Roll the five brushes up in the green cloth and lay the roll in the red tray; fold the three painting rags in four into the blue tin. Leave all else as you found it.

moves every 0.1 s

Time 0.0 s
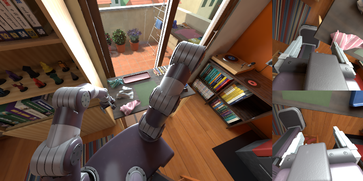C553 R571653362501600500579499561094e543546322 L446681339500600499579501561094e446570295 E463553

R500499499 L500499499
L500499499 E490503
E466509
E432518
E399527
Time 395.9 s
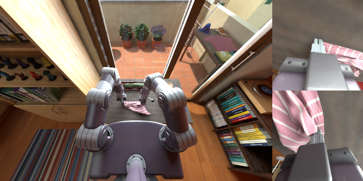C557 R519725355499600499516502599002e527602333 L465726359500600500599500514002e463600343 E500557

hold
R500501499
hold
hold
R500497498
R500493496
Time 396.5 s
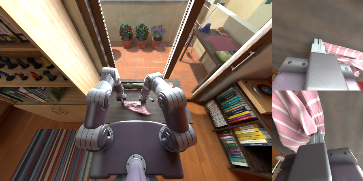C557 R519724355499600499516501599002e527602333 L465726359500600500599500514002e463600343 E500557

R499491494
R498490493
R497491491
R496493487
R495494485
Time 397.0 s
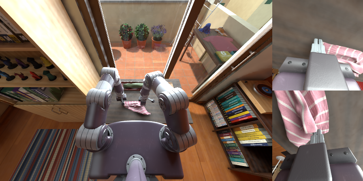C557 R518720350499600499516501599002e526597331 L465726359500600499599500514002e463600343 E500557

R494495484
R495495485
R495495486
R497497490
R498498495
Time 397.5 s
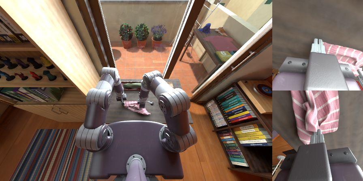C557 R516718343499600499516501599002e523593328 L465726359500600500599500514002e463600343 E500557

R499499498
hold
hold
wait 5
R499502494
R499504488
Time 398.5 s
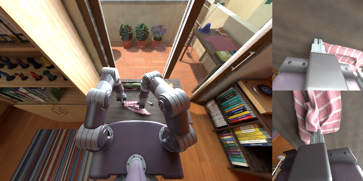C557 R515719341499600499516501599002e522594327 L465726359500600499599500514002e463600343 E500557

R499505484
R498505485
R499503491
hold
hold
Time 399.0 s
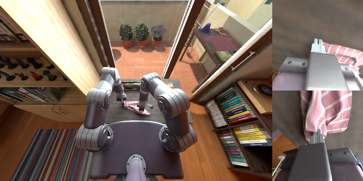C557 R515720337499600499516501599002e521595326 L465726359500600500599500514002e463600343 E500557

hold
R500497499501498499534
R500494499501496499500
R500491500501496500500
R501489502
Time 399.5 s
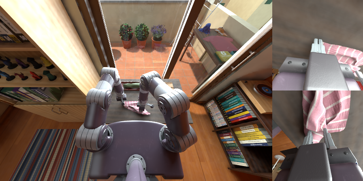C557 R515718337500600500512500599036e520593326 L465726359500600499599500514002e463600343 E500557

R502488503500499500500
R502489506
R503492511
R504496516
R504500519
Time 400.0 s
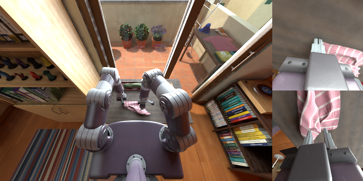C557 R516714343500600500511500599036e523589327 L465726359500600500599500514002e463600343 E500557

R504502520
R504503520
R504504518
R503508514
R502512510
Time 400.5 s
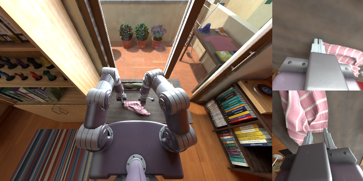C557 R518717352500600499511501599036e525593331 L465726359500600500599500514002e463600343 E500557

R501514507
R500514505
R500513503
R500511501
R500507500
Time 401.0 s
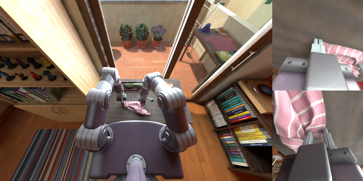C557 R518724354500600500511500599036e525601333 L465726359500600500599500514002e463600343 E500557

R500504499
R500503499
R500502499
hold
hold
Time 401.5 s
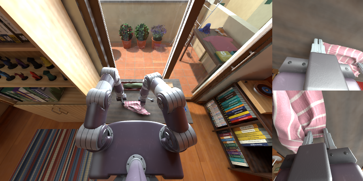C557 R518725355500600500511500599036e525602333 L465726359500600500599500514002e463600343 E500557

hold
hold
hold
hold
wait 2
R500502499500500500497
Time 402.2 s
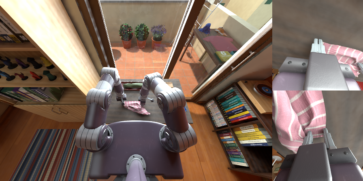C557 R518725355500600500511500599036e525602333 L465726359500600500599500514002e463600343 E500557

hold
R500502499500500500497
hold
R500502499500500500497
hold
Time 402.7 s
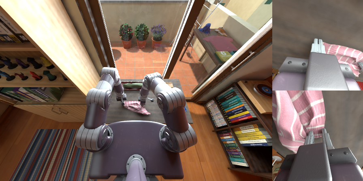C557 R518725355500600500511500599028e525602333 L465726359500600500599500514002e463600343 E500557

R500502499500500500497
hold
R500502499500500500497
hold
R500502499500500500497
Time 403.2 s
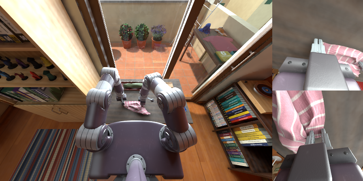C557 R518725355500600500511500599024e525602333 L465726359500600500599500514002e463600343 E500557

hold
R501502498500500500497
hold
R500502498499500500497
hold
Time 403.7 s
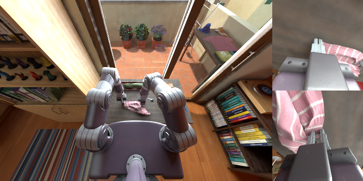C557 R518725355500600500511500599016e525602333 L465726359500600500599500514002e463600343 E500557

R501502499500500500497
hold
R500502498500500500497
hold
R501502498499500500497
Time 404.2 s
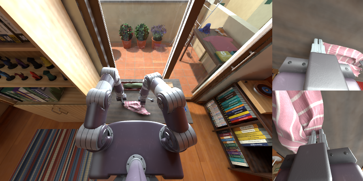C557 R518725355500600500511500599012e525602333 L465726359500600500599500514002e463600343 E500557

hold
R500502498500500500497
hold
hold
hold
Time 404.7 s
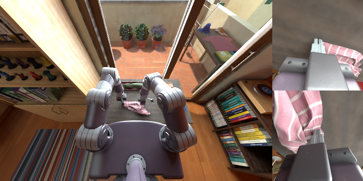C557 R518725355500600500511500599000e525602333 L465726359500600500599500514002e463600343 E500557

hold
hold
hold
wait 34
R501494497
R501487497
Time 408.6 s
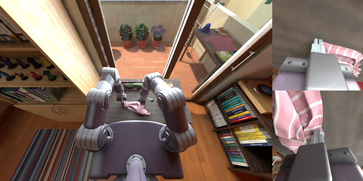C557 R518724354500600500511500599000e525601333 L465726359500600499599500514002e463600343 E500557

R500489498
hold
R500499499
hold
hold
R500499498500500500540
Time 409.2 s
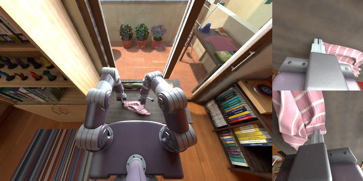C557 R518722354500600500511500599000e526598332 L465726359500600500599500514002e463600343 E500557

R500499497500500500540
R501500496500500500540
R501502497500500500512
R500504498
R500507498
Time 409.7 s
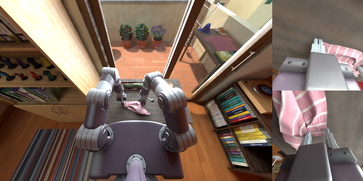C557 R518723353500600500511500599044e525599332 L465726359500600500599500514002e463600343 E500557

R500507499
R500506499
R500504500
R500503500
hold
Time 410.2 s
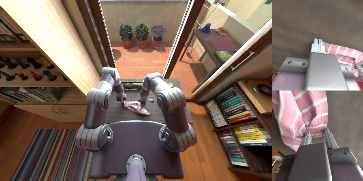C557 R518725353500600499511501599045e525601333 L465726359500600500599500514002e463600343 E500557

hold
hold
hold
R501503499501500500497
hold
R501503500501501499497
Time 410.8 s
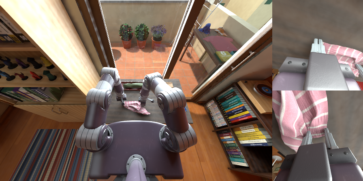C557 R518725353500600499511501599039e526601333 L465726359500600500599500514002e463600343 E500557

hold
R500503500501500500497
hold
R501503500501500500497
hold
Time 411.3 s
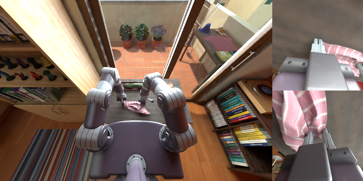C557 R518725353500600499511501599034e525601333 L465726359500600500599500514002e463600343 E500557

R501503500501500499497
hold
R501503499501500500497
hold
R501503500501500500497
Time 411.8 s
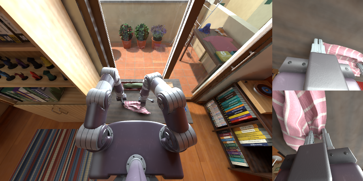C557 R518725353499600499511501599026e525601333 L465726359500600500599500514002e463600343 E500557

hold
R501503500501500499497
hold
R501503500500501500497
hold
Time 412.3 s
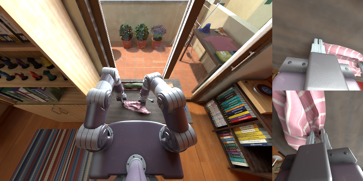C557 R518725353499600499512501599021e526601333 L465726359500600500599500514002e463600343 E500557

R501503500501500499497
hold
R500503499501500500497
hold
R501503500501500500497
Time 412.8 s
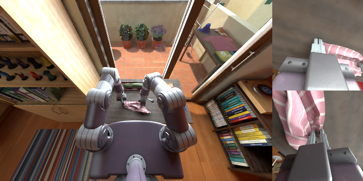C557 R518725353500600499511501599013e525601333 L465726359500600500599500514002e463600343 E500557

hold
R501503499501500499497
hold
R501503499500500500497
hold
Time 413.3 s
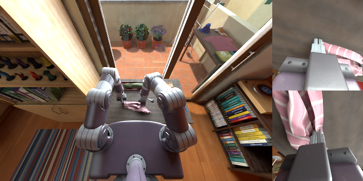C557 R518725353499600500511500599005e525601333 L465726359500600500599500514002e463600343 E500557

R501503499500500500497
hold
hold
hold
hold
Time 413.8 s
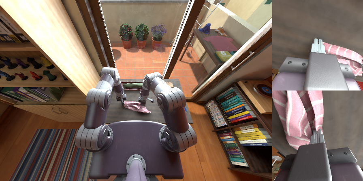C557 R518725353500600500511500599003e526601333 L465726359500600500599500514002e463600343 E500557

R501503499500501499508
hold
hold
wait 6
R501503499500500500504
hold
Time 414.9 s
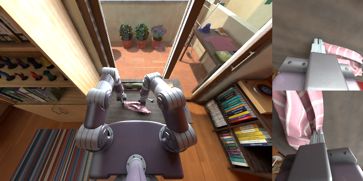C557 R518725353500600500512500599003e525601333 L465726359500600500599500514002e463600343 E500557

hold
hold
hold
R501497500500499500500 L500497498500504501500
R501491501500498500500 L501492498500508501500
R500487501500497500500 L502488499500509500500
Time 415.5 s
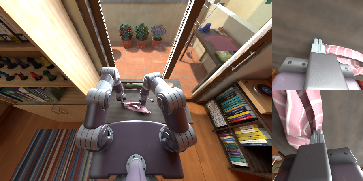C557 R518723353500600500510500599003e526600332 L465724358500600500600500508002e464599342 E500557

R500485500 L502486498500509500500
R501484501500498500500 L502484499500508500500
R502483503500498500500 L503484500500507500500
R504481505500498500500 L505482503500504500500
R507479506 L507478504500502500500
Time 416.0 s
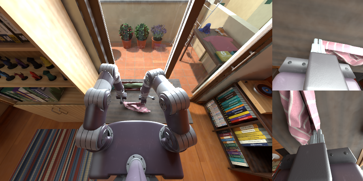C557 R519715354500600500506500600003e527592331 L467716359500600500600500495002e465591341 E500557

R509476507500499500500 L509476505
R509475508 L510475505
R509475508500499500500 L510475506500499500500
R509475508 L509474506
R510475508500499499500 L509475506500499500500
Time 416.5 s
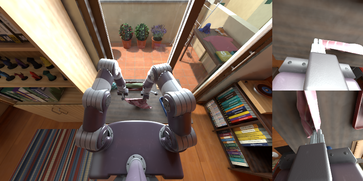C557 R523702359499600500505500600003e532582330 L471704362500600500600500496002e467581337 E500557

R510475508500499499500 L510475506500499500500
R509475508500499500500 L510475507
R509476509500499500500 L509475507500499500500
R509477510500499500500 L509477508
R509477511500499500500 L509477509
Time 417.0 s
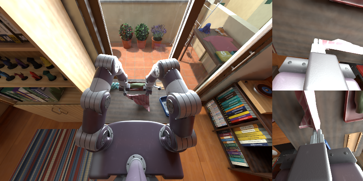C557 R528690364500600500503500600003e536573327 L476691367500600500600500498002e469572333 E500557

R509478511500499500500 L508478509499499500500
R508478512 L508478510
R508479511 L508478511
R508478511500499500500 L509479510
R508478511 L509478510500499500500
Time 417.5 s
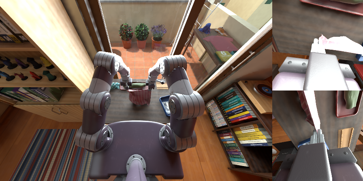C557 R533678370500600500502500600003e540568326 L480679372500600499600500499002e470567330 E500557

R508478512 L508478510
R508479512 L508478511
R508479512500499500500 L508479510
R508479512 L508479510501499500500
R509479511500499499500 L508478510
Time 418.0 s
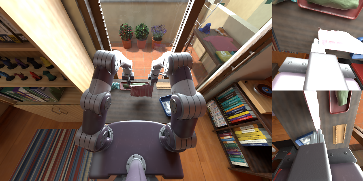C557 R537667377500600500501500600003e543564325 L485668378499600500600501500002e472564328 E500557

R508480510 L508480509
R506482509500499500500 L507482508
R504488506 L504488505
R502493503 L502493502500499499500
R501497500
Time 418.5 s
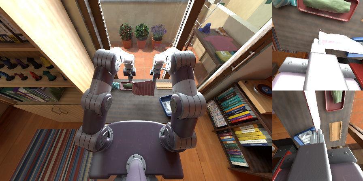C557 R540660381500600500499500600003e544563325 L488661382500600500600500501002e472563327 E500557

R500498499 L499498499500500500500
hold
L500499499
hold
hold
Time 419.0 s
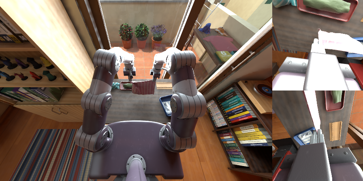C557 R541659381500600500499500600003e545563325 L488661382500600500600500501002e472563327 E500557

hold
R499499498
hold
hold
hold
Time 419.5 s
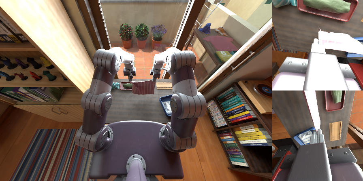C557 R540659381500600500499500600003e545562324 L488661382500600500600500501002e472563327 E500557

hold
hold
hold
hold
hold
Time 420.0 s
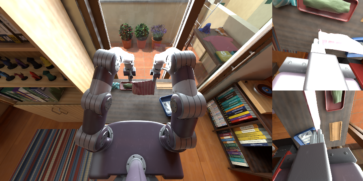C557 R540660381500600500499500600003e544562324 L488661382500600500600500501002e472563327 E500557

hold
hold
hold
hold
hold
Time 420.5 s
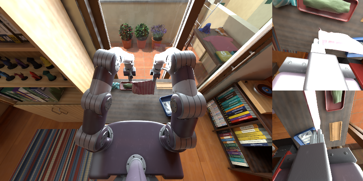C557 R540660381500600500499500600003e544562324 L488661382500600500600500501002e472563327 E500557

hold
hold
hold
hold
hold
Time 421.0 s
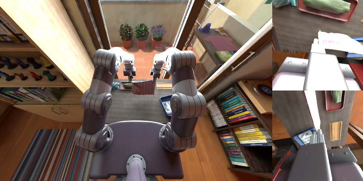C557 R540660381500600500499500600003e544562324 L488661382500600500600500501002e472563327 E500557

hold
hold
hold
hold
hold
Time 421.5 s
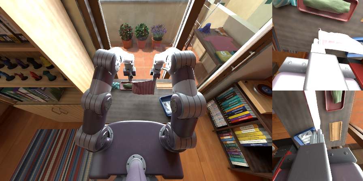C557 R540660381500600500499500600003e544562324 L488661382500600500600500501002e472563327 E500557

hold
hold
hold
hold
L499499499500501500500
L499499499500508500500
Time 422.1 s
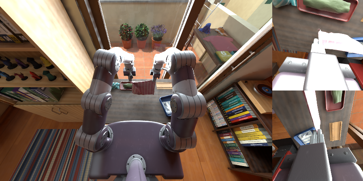C557 R540660381500600500499500600003e544562324 L488661382500600500600500500002e472563327 E500557

R500500500 L499500499500515500500
L499500499500518500500
R499500500 L498500499500518500500
R499500500 L498500499500519500500
L498501499500519500500
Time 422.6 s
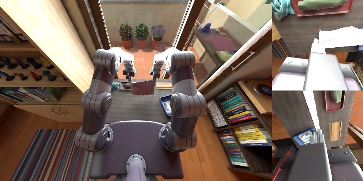C557 R540660382500600499499501600003e544563325 L487661382500600500595500470002e472564327 E500557

R500500500 L499501499500519500500
L499500499500518501500
R500500500 L498500499500518501500
L498500499500519500500
R500500499 L498500499500519500500
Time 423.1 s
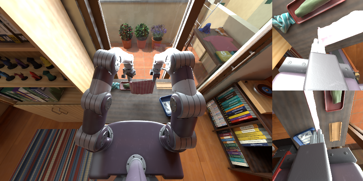C557 R540660382500600500499500600003e544563325 L487662383500600500580500440002e472564328 E500557

R500501499 L498500499500519500500
R500501500 L498501499500517500500
L498501499501515501500
L498500499501511501500
L498499499500506501500
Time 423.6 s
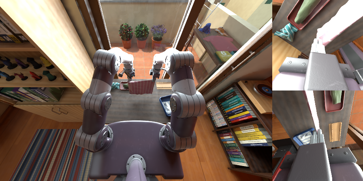C557 R540661382500600500499500600003e544564326 L487662383500600500560500420002e472564328 E500557

hold
L498500499500501500500
hold
hold
L498499498
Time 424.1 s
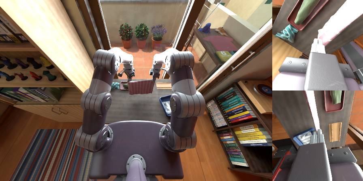C557 R540661382500600500499500600003e544564326 L487662383500600500558500419002e472564328 E500557

hold
hold
hold
hold
hold
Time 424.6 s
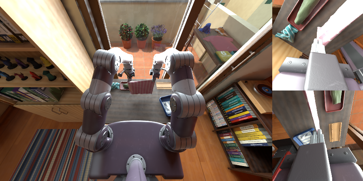C557 R540661382500600500499500600003e544564326 L486662383500600500558500419002e471564328 E500557

hold
hold
hold
hold
hold
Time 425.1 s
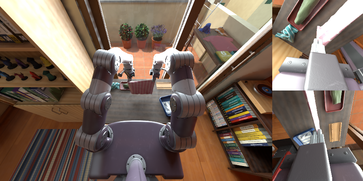C557 R540661382500600500499500600003e544564326 L486662383500600500558500419002e471564328 E500557

hold
hold
hold
hold
hold
